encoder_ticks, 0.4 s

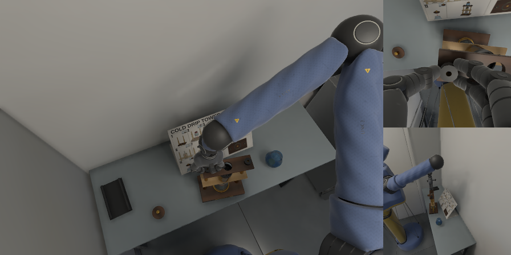R joints 125 33 -121 134 -63 14 -64, 554 -133 361, 0 0 -100, -35 -94 0, 19, tips 0 -21 176, 15 20 178, -15 21 178. Torso joints 877. Base. Camera 322 87 1342, 39 -25 -89, -56 -83 -1
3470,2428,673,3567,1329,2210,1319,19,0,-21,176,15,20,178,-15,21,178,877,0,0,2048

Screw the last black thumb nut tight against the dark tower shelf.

3461,2434,685,3566,1317,2209,1823,5,0,-16,174,15,17,177,-15,16,176,877,0,0,2048
